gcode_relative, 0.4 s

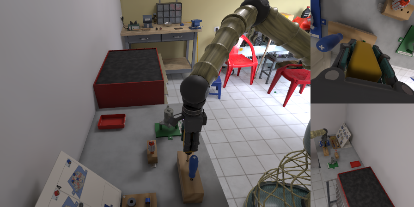R 724 215 183, 0 0 -100, 25 -97 0, 42. Camera 729 699 695, 20 -79 -57, -98 -22 -4

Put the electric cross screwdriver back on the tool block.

G91 G1 X-0.2 Y-0.1 Z-27.3 A0.0 B0.0 C0.0 S31.6
